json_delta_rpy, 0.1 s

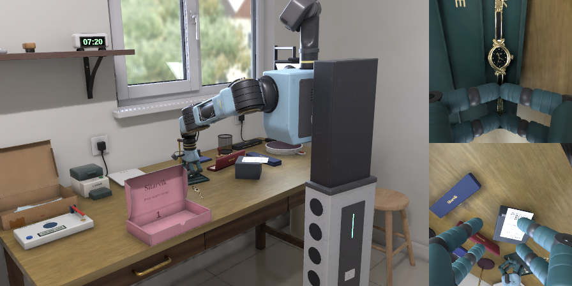R 423 -182 241, 17 14 -97, -86 50 -8, 39, tips 19 -28 131, 19 27 131, -19 28 131, -19 -28 131. L 593 183 3, 1 -3 -100, 100 0 1, 0, tips 19 6 108, 19 -7 108, -19 -7 108, -19 7 108. Base. Camera -914 927 584, 84 -48 -25, -51 -86 -3

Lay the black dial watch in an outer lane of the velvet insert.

{"right": {"position": {"x": 0.4, "y": 0.0, "z": -0.2}, "grip": 0.36}, "left": {"position": {"x": 0.4, "y": -0.2, "z": -0.4}, "thumb": {"thumb_x": 0.0, "thumb_y": 4.5, "thumb_z": 0.5}, "index": {"index_x": 0.0, "index_y": -5.0, "index_z": 1.0}, "middle": {"middle_x": 0.0, "middle_y": -4.5, "middle_z": 1.0}, "ring": {"ring_x": 0.0, "ring_y": 4.5, "ring_z": 1.1}}}
